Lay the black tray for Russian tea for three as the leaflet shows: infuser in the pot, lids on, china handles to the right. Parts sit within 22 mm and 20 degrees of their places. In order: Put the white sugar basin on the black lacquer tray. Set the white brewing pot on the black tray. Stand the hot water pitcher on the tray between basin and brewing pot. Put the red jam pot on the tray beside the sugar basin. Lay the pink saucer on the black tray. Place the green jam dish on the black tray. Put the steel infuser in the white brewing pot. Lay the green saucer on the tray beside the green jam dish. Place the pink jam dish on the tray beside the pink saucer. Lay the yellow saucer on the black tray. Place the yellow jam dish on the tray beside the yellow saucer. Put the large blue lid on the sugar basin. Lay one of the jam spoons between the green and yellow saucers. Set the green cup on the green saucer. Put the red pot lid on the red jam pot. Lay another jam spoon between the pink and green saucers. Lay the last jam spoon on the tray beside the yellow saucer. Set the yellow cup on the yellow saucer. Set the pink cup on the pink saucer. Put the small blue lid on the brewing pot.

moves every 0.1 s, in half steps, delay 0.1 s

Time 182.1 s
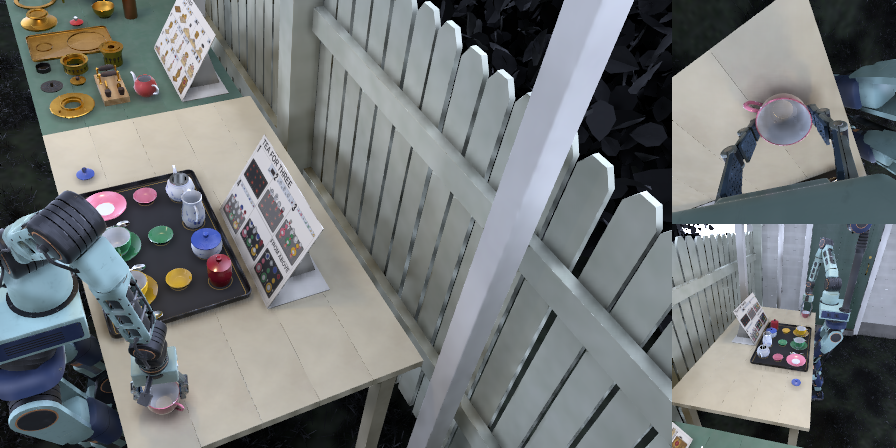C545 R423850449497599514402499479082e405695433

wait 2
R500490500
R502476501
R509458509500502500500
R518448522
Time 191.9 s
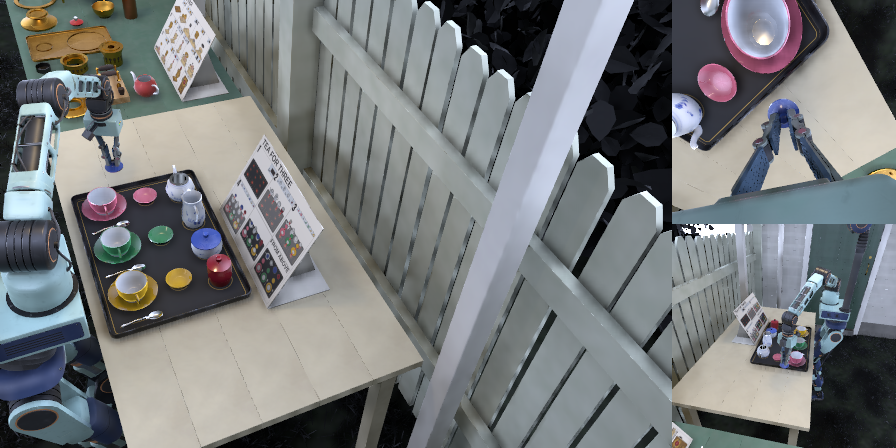C545 R354837643500600507400500503015e349726562

R624464473498514499500
R625468471498514499500
R625474471498514499500
R619476473500512500500
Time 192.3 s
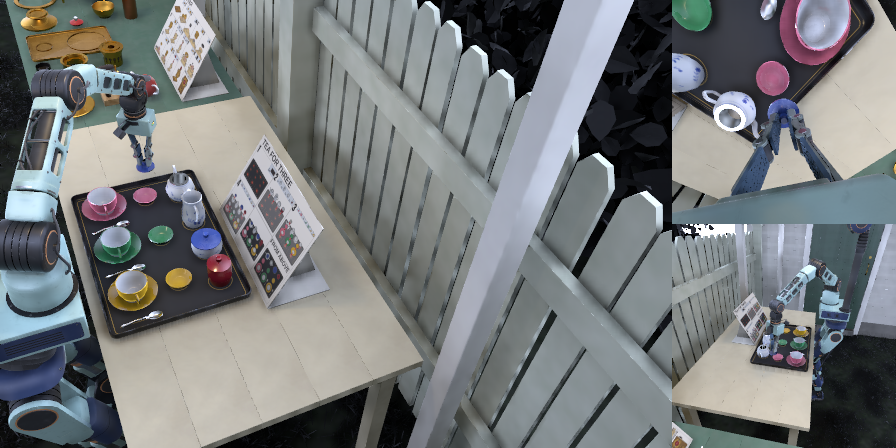C545 R384829636501600507401500515015e364715557

R599482479500510500500
R579486483498508499500
R554492488499504497500
R533496491
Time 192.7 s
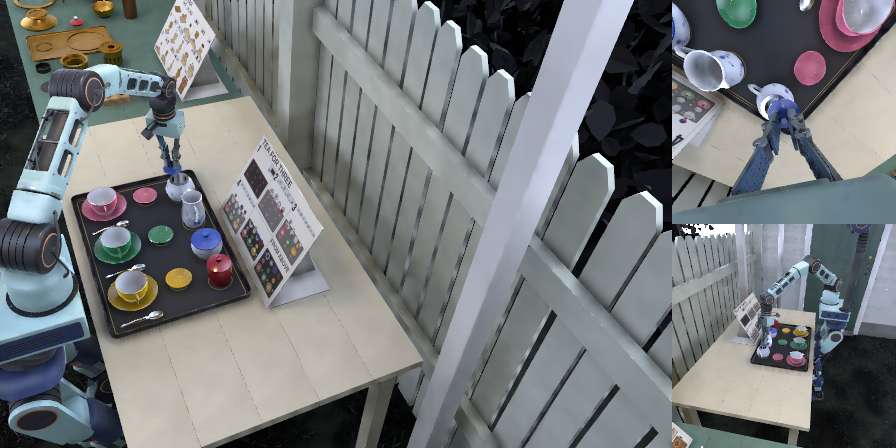C545 R402826632501600506402500521015e373714556

R515498496
hold
hold
hold
R497506501
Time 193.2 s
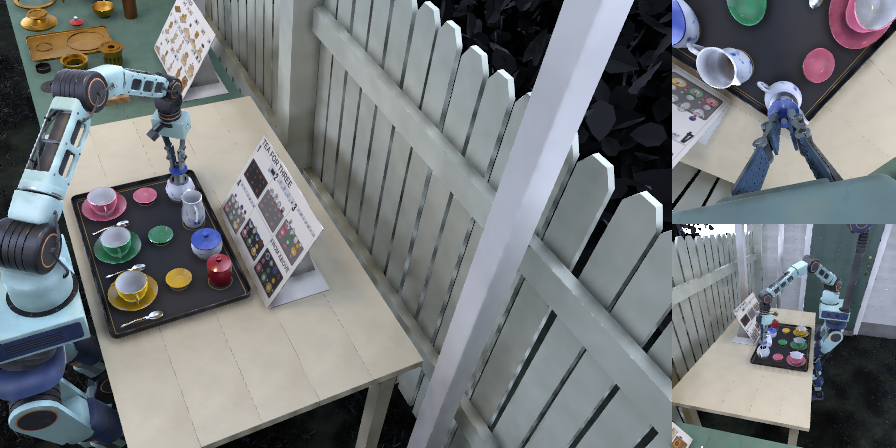C545 R404825631502600506402500521015e373714555

R497516501
R497528501499500502500
R499534502
R500532500
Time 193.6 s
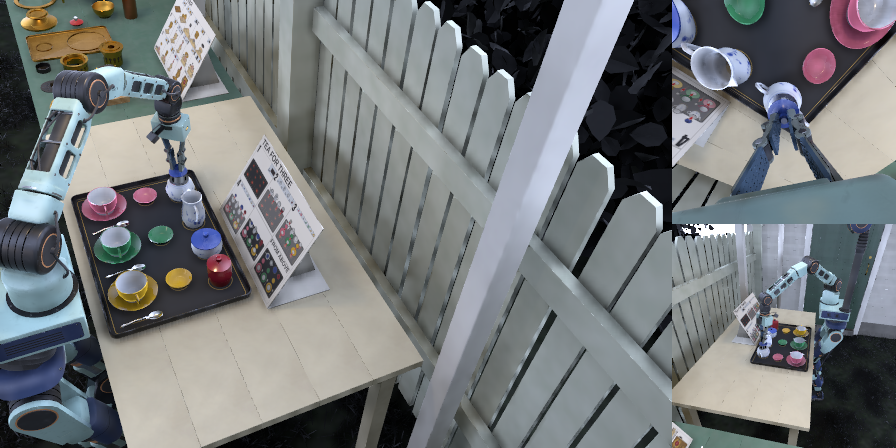C545 R403830632501600506402500521015e374717557

R500526500502500501500
R500518500
R501512498500500500513
hold
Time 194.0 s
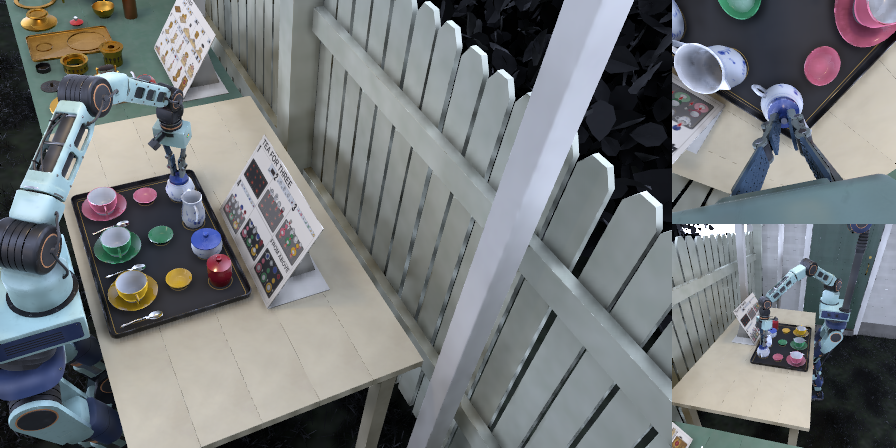C545 R403835632500600506402499521015e375719558

hold
hold
hold
hold
R500492500
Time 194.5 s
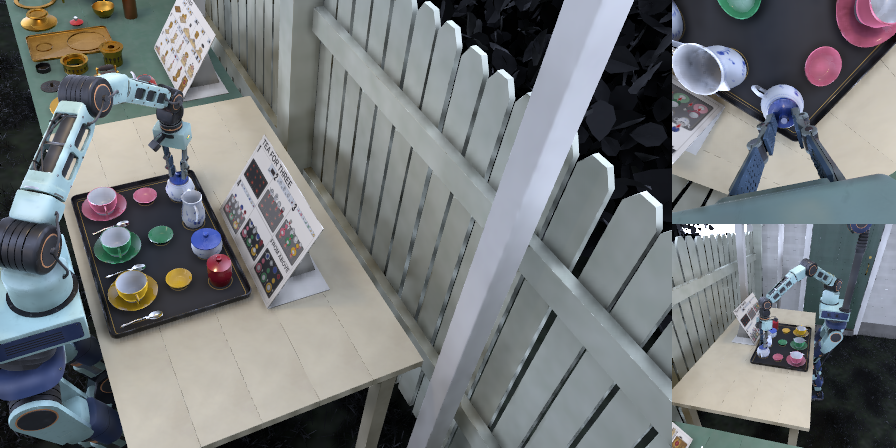C545 R403835631501600506402499521028e375719558

R500480500
R501468494500502500500
R502464481
R507468461500504500500
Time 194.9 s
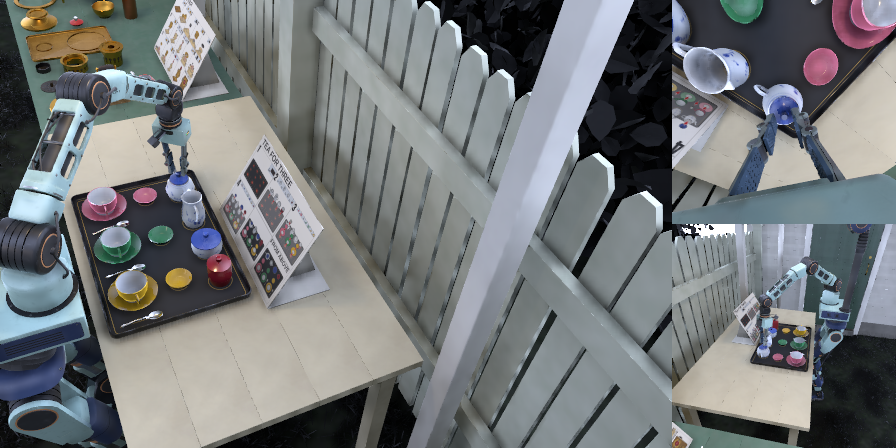C545 R403829630501600507402499522028e374714555

R513476440497506501540e495450469
R518478416497510501540e494442462
R520476399496512500540
R523472387496514500540
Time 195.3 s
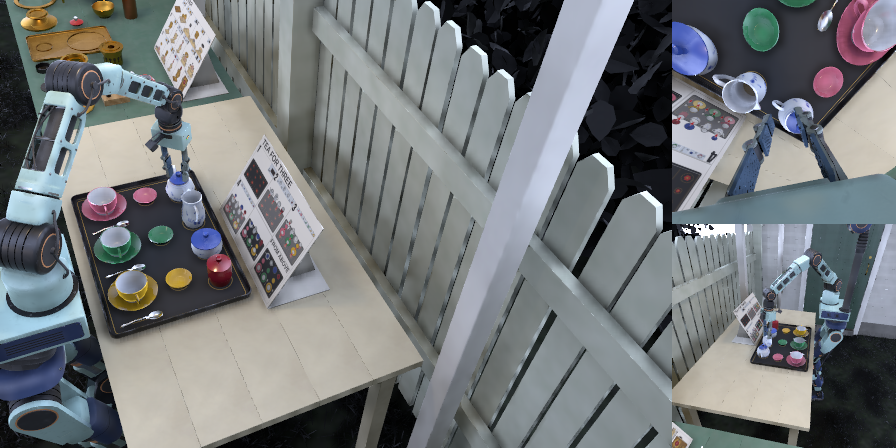C545 R406825616501600506404499527044e373705550

R524468385495516502540
R525466383493518501540
R524466385493518501540
R521468391495516502540
